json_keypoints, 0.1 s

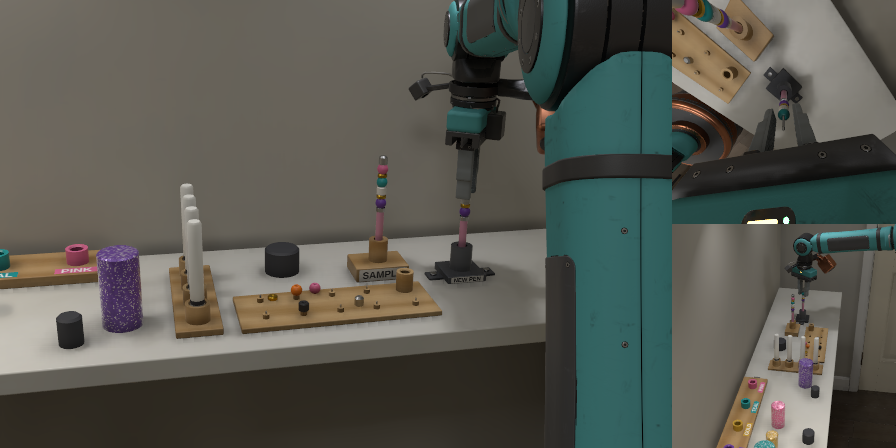R 821 -122 898, 0 0 -100, 86 -50 0, 25. Camera -273 253 1256, 93 -16 -34, -16 -99 2
{"arm": {"points": [821.3, -122.5, 1017.9, 802.0, -110.8, 898.0, 840.4, -133.2, 897.9]}}

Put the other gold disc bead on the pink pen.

{"arm": {"points": [820.9, -123.0, 1030.4, 801.6, -111.3, 910.5, 840.0, -133.7, 910.4]}}
